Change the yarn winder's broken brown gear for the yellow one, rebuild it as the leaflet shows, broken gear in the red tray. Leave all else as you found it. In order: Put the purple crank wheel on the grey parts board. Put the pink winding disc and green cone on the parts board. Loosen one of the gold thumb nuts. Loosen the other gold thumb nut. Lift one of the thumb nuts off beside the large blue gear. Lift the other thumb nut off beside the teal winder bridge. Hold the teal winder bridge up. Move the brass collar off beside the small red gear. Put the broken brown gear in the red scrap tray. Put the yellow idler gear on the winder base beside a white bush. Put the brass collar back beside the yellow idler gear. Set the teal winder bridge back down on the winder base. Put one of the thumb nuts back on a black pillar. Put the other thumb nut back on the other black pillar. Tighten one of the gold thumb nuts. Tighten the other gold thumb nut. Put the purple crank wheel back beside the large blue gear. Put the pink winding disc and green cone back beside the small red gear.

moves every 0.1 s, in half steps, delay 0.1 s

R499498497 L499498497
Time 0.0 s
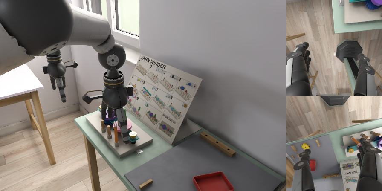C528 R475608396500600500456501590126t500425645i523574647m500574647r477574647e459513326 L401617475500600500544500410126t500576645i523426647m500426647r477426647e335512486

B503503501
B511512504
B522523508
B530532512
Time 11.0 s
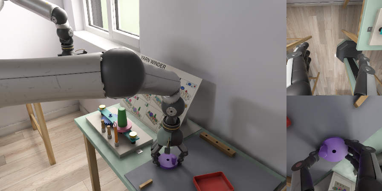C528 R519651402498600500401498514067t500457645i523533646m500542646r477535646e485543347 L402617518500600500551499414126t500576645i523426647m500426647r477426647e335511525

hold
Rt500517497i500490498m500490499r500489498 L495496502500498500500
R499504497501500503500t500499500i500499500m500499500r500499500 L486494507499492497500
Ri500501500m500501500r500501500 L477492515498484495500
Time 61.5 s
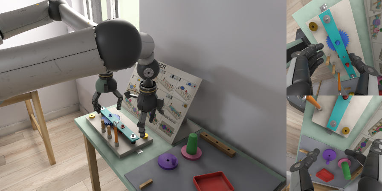C528 R501626420500600500544500590062t500452644i523600632m500532633r477600631e482530352 L456629460496600499599504516066t500548645i523465646m500464647r477465646e403529501

R494498498500530500500t500510488m500494499e499496504 L522498483500464500500t500490500m500503500
R496498499500524500500t500510489m500495500 L521498485500464500500t500498500i500501500m500501500r500501500
R496498500500516500500t500510493m500496500e497492512 L521500485500464500500t500497500i500503500m500503500r500503500
Rt500508497 L519504486499466502500i500501500m500501500r500501500e519506475
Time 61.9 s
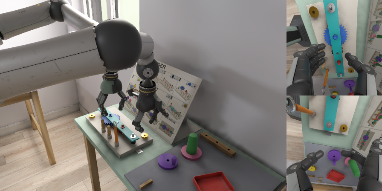C528 R500626419500600500563500577040t500465632i523600632m500523631r477600631e482530352 L462629456496600498591504542052t500538645i523468646m500468647r477468647e407530496

Rt500507499 L515508489499472502500t500495500e517498474
R498498499t500506500 L509520495502484501500t500498500e514508482
Rt500503500m500499499 L501530496t500496500i500501500m500502500r500502500e511518489
Rt500503499i500501499m500496498r500501499 L498520499t500498500i500499500m500499500r500499500
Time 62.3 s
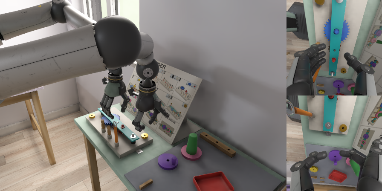C528 R500626419500600500566500575028t500474629i523600632m500520631r477600631e482528352 L466632453495600497580506560049t500536645i523470647m500469647r477469647e410531492

Rt500501500i500503497m500501500r500502498 Li500501500m500501500r500501500
Ri500503497m500499500 Lt500498500i500499500m500499500r500499500
Rt500503499i500502498m500497499r500501499
Rt500502500i500504496m500501501r500504496
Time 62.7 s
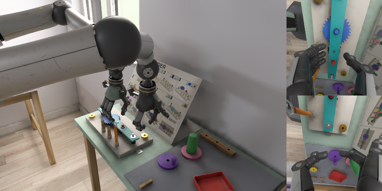C528 R500626420500600500566500576025t500476629i523599632m500519630r477599632e482528352 L466634453495600497580505560047t500534645i523470647m500470647r477470647e411533491

Ri500504496r500504496
Ri500504496r500504496 L497510501
L495528502
L495538502
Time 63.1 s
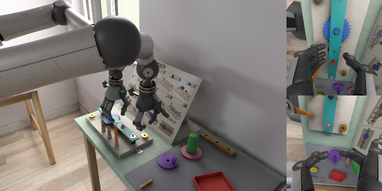C528 R500626419500600500566500576024t500478629i523598633m500520631r477599632e482529352 L466635453495600497580505560046t500533645i523469647m500469647r477469647e411533491

L497536503
Ri500506494 L496526500
L497512501
Ri500504496
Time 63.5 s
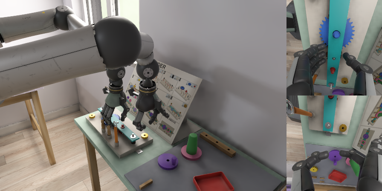C528 R500626420500600500566500576024t500478629i523598633m500520631r477599633e482529352 L465643454495600497580506560046t500533645i523469647m500469647r477469647e412538491

Ri500504496
hold
Ri500504496
hold
L496498500
hold
Ri500504496
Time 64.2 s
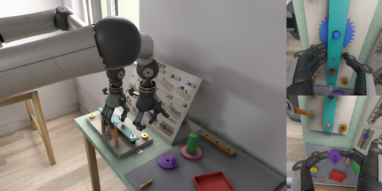C528 R500626419500600500566500576024t500478629i523598633m500520631r477599633e482529352 L465643454495600497580505560046t500533645i523469647m500469647r477469647e412539491

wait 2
Lt500496500i500503500m500504500r500503500
Ri500504496 Lt500492500i500507500m500507500r500507500
Lt500489500i500510500m500510500r500510500
Lt500496499i500501500m500502500r500501500
Lt500489497i500505499m500505499r500504499
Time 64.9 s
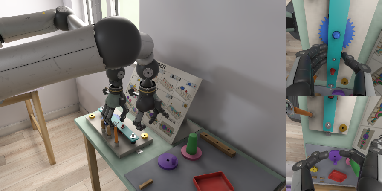C528 R500626419500600500566500576024t500478629i523598633m500520631r477599633e482529352 L465643454495600497580505560035t500527645i523475647m500475647r477475647e412539491

Ri500504496 L497498501t500480492i500509497m500509497r500509497
Lt500478491i500511496m500512496r500512496
Lt500484494i500509497m500510497r500510497
Lt500483494i500510498m500512497r500511497
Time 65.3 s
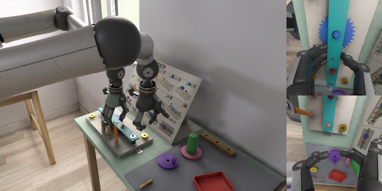C528 R500626419500600500566500576024t500478629i523597634m500520631r477599633e482529352 L465643454495600497580505560030t500524644i523476646m500475647r477475646e412539491

hold
Ri500504496 Lm500511497
hold
hold
L498492499
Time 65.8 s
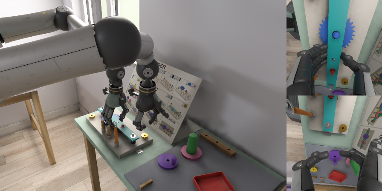C528 R500626420500600500566500576024t500478629i523597634m500520631r477599633e482529352 L465643454495600497580505560030t500524644i523476646m500476646r477475646e412539491

Ri500504497 L498484499
L497478501
L497476501
Ri500504496 L498474499t500482494i500511497m500512497r500511497
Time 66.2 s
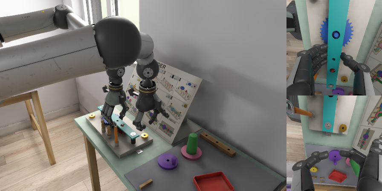C528 R500626419500600500566500576024t500478629i523599633m500520631r477599633e482529352 L465640454495600497580505560030t500524644i523476646m500476646r477476646e411537492

L496472500t500479492i500512496m500513496r500513496
Ri500504497 L491466507t500477491i500514496m500515496r500514496
Ri500502498 L485464516t500475490m500515495r500515496
Ri500504497 L471470536
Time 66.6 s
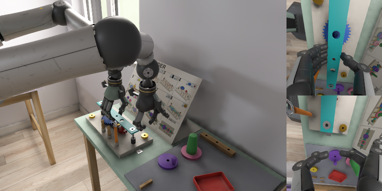C528 R500626419500600500566500576024t500478629i523601631m500520631r477599633e482529352 L464634455495600497580505560030t500524644i523476646m500476646r477476646e410533493

L456482556r500514496
Ri500501499 L449488570e449482557
L443492572
Ri500501499 L443490574
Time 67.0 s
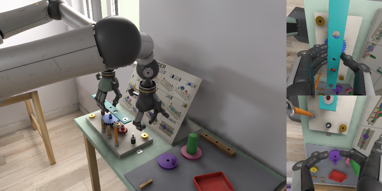C528 R500626420500600500566500576024t500478629i523601630m500520631r477599633e482528352 L455630467496600497580505560030t500524644i523476646m500476646r477476646e401529503

R495500502 L443492572
R483500517 L444492570
R467498534 L447494567500500500500
R452500556 L447496567e443494535
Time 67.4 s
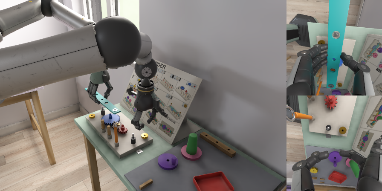C528 R498626422500600500566500575024t500478629i523601631m500520631r477599633e482529354 L443629483496600497580505560030t500524644i523476646m500476646r477476646e387528515

R439500573 L447496567e442494533
R429500577 L448496565e443498529
R424500577 L448496565
R420502571e477504575 L451496563
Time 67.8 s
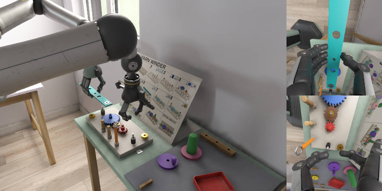C528 R484627438500600500566500576024t500478629i523601631m500520631r477599633e480529367 L432628498496600497580505560030t500524644i523476646m500476646r477476646e373527523

R420508565 L456496558
R437534546 L463496544
R463558524 L476496527
R486558509 L489498513
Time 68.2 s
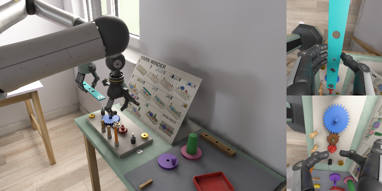C528 R469632451500600500565500576024t500478629i523601631m500520631r477599633e475532381 L423628510496600497580505560030t500524644i523476646m500476646r477476646e361527528

R498542499
R500524496
hold
hold
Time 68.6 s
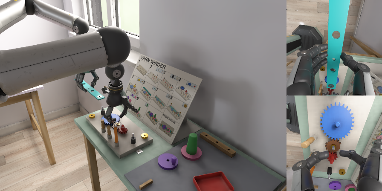C528 R468641452500600500566500576024t500478629i523601631m500520631r477599633e475539384 L423628511496600497580505560030t500524644i523476646m500476646r477476646e359527528

hold
hold
hold
L502496494
R500498496
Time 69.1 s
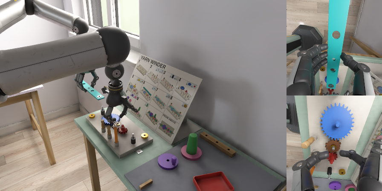C528 R468640452500600500565500576024t500478629i523601631m500520631r477599633e475539384 L422628511496600497580505560030t500524644i523476646m500476646r477476646e359527528

hold
hold
hold
R499514497
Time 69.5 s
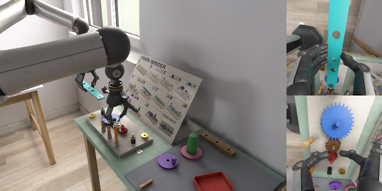C528 R468640452500600500565500576024t500478629i523601631m500520631r477599633e475539384 L423628511496600497580505560030t500524644i523476646m500476646r477476646e359527528

R497532497 L500498496
R497536497e499520508
R499528497e496514509
R500516496
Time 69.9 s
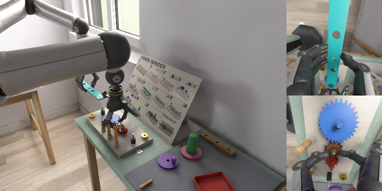C528 R468647452500600500565500576024t500478629i523601631m500520631r477599633e475542385 L423628511496600497580505560030t500524644i523476646m500476646r477476646e359527528

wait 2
Rt500500501
Rt500501501m500499501
R499500497t500504501m500496501
Rt500505501
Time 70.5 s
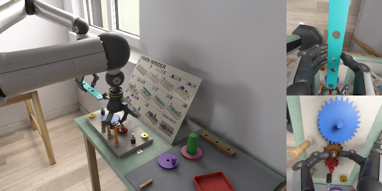C528 R468648452500600500565500576024t500478628i523601631m500520630r477599633e475543385 L423628511496600497580505560030t500524644i523476646m500476646r477476646e359528528

R499500497m500495500
Rt500503500m500495500
R499498497t500503500m500495500
Rt500500501m500495500
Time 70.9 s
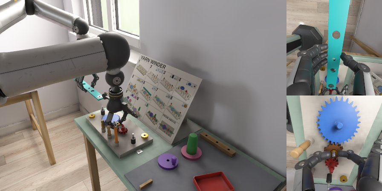C528 R468648452500600500565500576014t500483629i523601631m500515630r477599633e475543386 L423628511496600497580505560030t500524644i523476646m500476646r477476646e359528528

Rt500500499i500501499m500498498r500503497
R500500496t500501498i500499501m500496497r500501499
Ri500497502r500499500
Rt500504499i500497503m500495499
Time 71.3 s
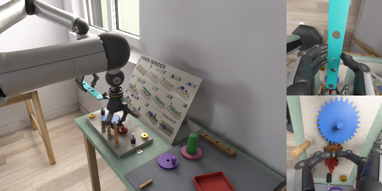C528 R468648452500600500565500576012t500483629i523600631m500512630r477598633e475543385 L423628511496600497580505560030t500524644i523476646m500476646r477476646e359528528

R499498497m500496499r500500499
Ri500495503r500502499
Ri500497502m500495498
Ri500497502
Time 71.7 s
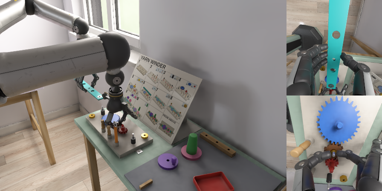C528 R468648451500600500565500576011t500483629i523596634m500512630r477593637e475543385 L423628511496600497580505560030t500524644i523476646m500476646r477476646e359527528

R499498497i500497502
R499490497
R499482497r500499501 Lt500476491i500514496m500515495
R499478497
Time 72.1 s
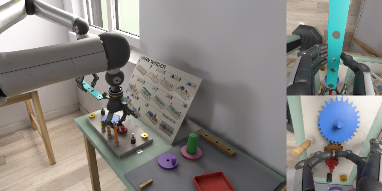C528 R468647451500600500565500576010t500484629i523592637m500512630r477596635e475542385 L423628511496600497580505560030t500524644i523476646m500476646r477476646e359528528

R499476497t500504498i500497502m500493497r500498501
R501466496t500505498i500495503r500498501
R506456496t500506497i500494504m500492496r500498502
R510464497502488501500i500494504m500491495r500494504
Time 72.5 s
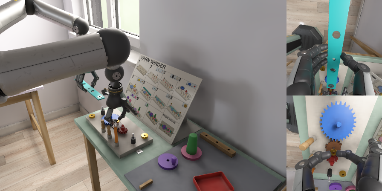C528 R468641451500600500565500576010t500484629i523589639m500512630r477594636e475539384 L423628511496600497580505560030t500524645i523477646m500477646r477476646e359528528

R512482496502476501500t500507496i500494503m500490494r500493504
R517492496503468499500
R517496496503466499500i500496502m500489494r500494503e499486497
R517496496503464499500i500496502r500493504
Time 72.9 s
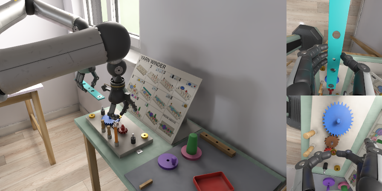C528 R471636451500600502553499585010t500484629i523582643m500512630r477587640e475536382 L423628511496600497580505560030t500524645i523477646m500477646r477476646e359528528

R519496497503464499500
R521498495504464500500r500494503
R521500495504466500500
R521498495503466499500
